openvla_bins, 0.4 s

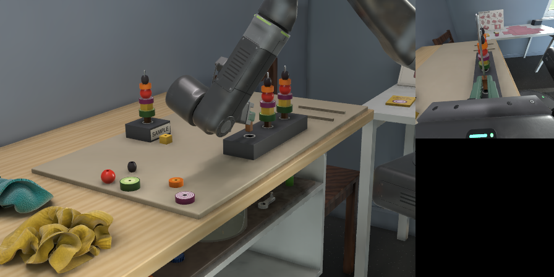R 86 -51 1320, 54 11 84, 82 15 -55, 11. Base. Camera 461, -3 -95 -31

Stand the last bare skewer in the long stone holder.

129 130 129 128 128 128 1 128 128 128
